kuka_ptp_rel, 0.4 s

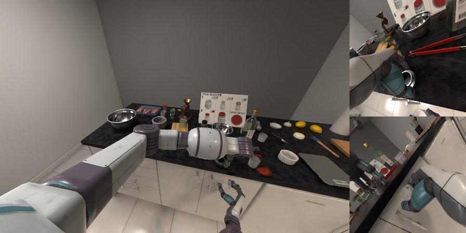R joints -1 13 -21 107 -63 -30 155, 609 -108 846, 82 53 -20, 54 -84 0, 46, tips 21 24 153, 30 91 155, 6 91 155. L joints 80 15 -88 89 36 -99 110, 714 -65 933, -1 -1 -100, -80 -60 1, 61, tips 20 -15 153, 31 -95 155, 5 -98 155. Torso joints 552. Base. Camera 134 34 1555, 80 31 -51, 37 -93 0

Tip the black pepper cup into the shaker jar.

R: GRIP(42.6)
L: PTP_REL {A1 -0.36, A2 -2.12, A3 0.17, A4 -1.02, A5 -0.34, A6 -0.42, A7 -0.15}
L: GRIP(46.4)
